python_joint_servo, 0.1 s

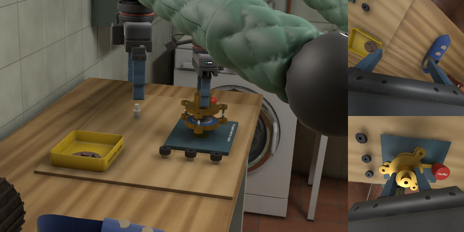R joints -36 114 41 129 106 -79 -125, 572 -359 119, 0 0 -100, -3 -100 0, 43. L joints 107 21 -87 92 -74 98 -108, 765 -57 247, 0 0 -100, 0 100 0, 110. Torso joints 564. Camera 854 987 553, -15 -93 -33, -99 14 4
right.servo_j([-0.626, 1.991, 0.711, 2.258, 1.845, -1.386, -2.184])
right.gripper.move(0.043)
left.servo_j([1.861, 0.371, -1.525, 1.599, -1.300, 1.709, -1.889])
left.gripper.move(0.110)
torso.move(0.564)

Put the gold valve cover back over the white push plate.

right.servo_j([-0.647, 1.990, 0.693, 2.267, 1.816, -1.358, -2.176])
right.gripper.move(0.032)
